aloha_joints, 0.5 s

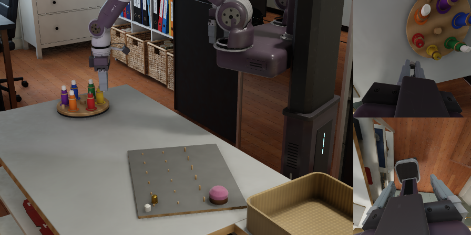R joints -14 5 30 121 0 24 14, 328 -123 217, 0 0 -100, 0 -100 0, 94. L joints 22 47 27 67 0 39 18, 501 369 111, 0 0 -100, 65 -76 0, 15. Torso joints 803. Base. Camera -882 1661 789, 58 -71 -39, -78 -62 -1
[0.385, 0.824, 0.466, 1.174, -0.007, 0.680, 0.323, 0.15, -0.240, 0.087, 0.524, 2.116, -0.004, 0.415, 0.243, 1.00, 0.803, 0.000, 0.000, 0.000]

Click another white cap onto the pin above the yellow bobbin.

[0.274, 1.013, 0.334, 0.952, 0.000, 0.837, 0.340, 0.00, -0.241, 0.085, 0.524, 2.118, -0.003, 0.414, 0.242, 1.00, 0.803, 0.000, 0.000, 0.000]
